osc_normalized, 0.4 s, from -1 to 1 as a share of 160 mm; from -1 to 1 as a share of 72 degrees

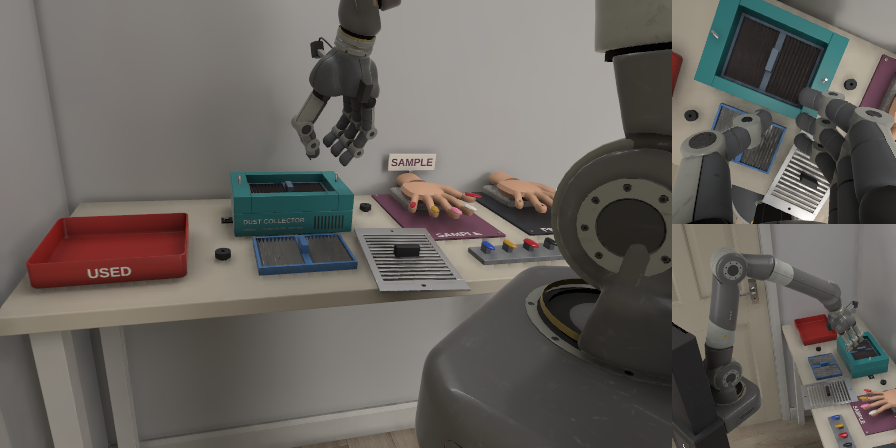R 574 -194 170, 35 -11 -93, -27 -96 1, 27, tips 0 -26 176, 30 24 178, 0 24 178, -30 25 178. Base. Camera 31 415 347, 60 -71 -37, -75 -66 6

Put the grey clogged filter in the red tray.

[0.343, 0.043, -0.069, 0.068, -0.104, -0.212, 0.65, 0.000, 0.000, 0.000, 0.000, 0.000, 0.000, 0.000, 0.000, 0.000, 0.000, 0.000, 0.000, 0.000, 0.000, 0.000]
